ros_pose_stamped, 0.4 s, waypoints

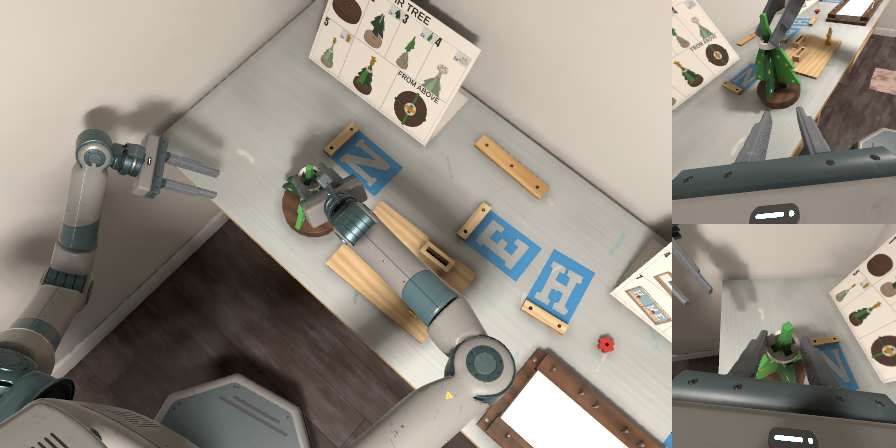R 720 46 202, 42 65 -63, 84 -54 0, 56. L 609 244 172, 34 -74 -57, -91 -42 0, 42. Base. Camera 277 -263 1392, 29 16 -94, 47 -88 -1
right_pose: {position: {x: 0.7202, y: 0.0456, z: 0.2023}, orientation: {x: -0.792, y: -0.433, z: -0.378, w: 0.204}}
right_gripper: {position: 0.0557}
left_pose: {position: {x: 0.6094, y: 0.2440, z: 0.1722}, orientation: {x: 0.746, y: -0.479, z: 0.389, w: 0.249}}
left_gripper: {position: 0.0421}
base: {forward: 0.0000, left: 0.0000, turn_left: 0.000}

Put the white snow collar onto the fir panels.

right_pose: {position: {x: 0.7204, y: 0.0457, z: 0.1913}, orientation: {x: -0.792, y: -0.433, z: -0.378, w: 0.204}}
right_gripper: {position: 0.0457}
left_pose: {position: {x: 0.6094, y: 0.2440, z: 0.1722}, orientation: {x: 0.746, y: -0.480, z: 0.389, w: 0.248}}
